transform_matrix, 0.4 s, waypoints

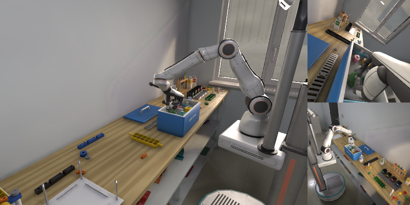R 567 120 139, 0 -7 -100, -9 -99 7, 0, tips 25 52 155, 26 80 157, 10 64 89, -15 61 80, -31 59 72. Base. Camera -180 1150 666, 63 -70 -35, -74 -67 2
matrix: 0.996 -0.088 -0.004 0.567 -0.088 -0.994 -0.066 0.120 0.002 0.066 -0.998 0.139; gripper: 0.000; thumb: 0.025 0.052 0.155; index: 0.026 0.080 0.157; middle: 0.010 0.064 0.089; ring: -0.015 0.061 0.080; little: -0.031 0.059 0.072
base: 0.000 0.000 0.000

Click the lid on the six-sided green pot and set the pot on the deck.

gripper: 0.004; thumb: 0.025 0.049 0.155; index: 0.026 0.083 0.157; ring: -0.014 0.061 0.080
